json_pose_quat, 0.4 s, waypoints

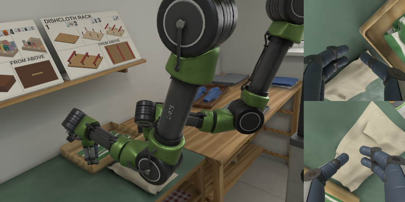R 461 85 98, 8 -7 -99, -74 66 -11, 20, tips 0 -19 146, 12 18 147, -12 18 146. L 614 272 98, 8 -7 -99, 74 -66 11, 20, tips 0 19 146, 12 -18 146, -12 -18 147. Base. Camera -219 591 635, 74 -58 -35, -65 -75 -12
{"right": {"position": [0.461, 0.085, 0.098], "rotation": [0.024, -0.409, 0.911, -0.049], "gripper": 0.020, "thumb": [0.000, -0.019, 0.146], "index": [0.012, 0.018, 0.147], "middle": [-0.012, 0.018, 0.146]}, "left": {"position": [0.614, 0.272, 0.098], "rotation": [0.048, 0.911, 0.409, 0.025], "gripper": 0.020, "thumb": [0.000, 0.019, 0.146], "index": [0.012, -0.018, 0.146], "middle": [-0.012, -0.018, 0.147]}, "base": [0.000, 0.000, 0.000]}

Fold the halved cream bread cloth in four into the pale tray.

{"right": {"position": [0.460, 0.086, 0.099], "rotation": [0.024, -0.409, 0.911, -0.050], "middle": [-0.012, 0.019, 0.147]}, "left": {"position": [0.614, 0.273, 0.098], "rotation": [0.049, 0.911, 0.409, 0.024], "gripper": 0.021, "thumb": [0.000, 0.020, 0.146]}, "base": [0.012, -0.026, 0.052]}
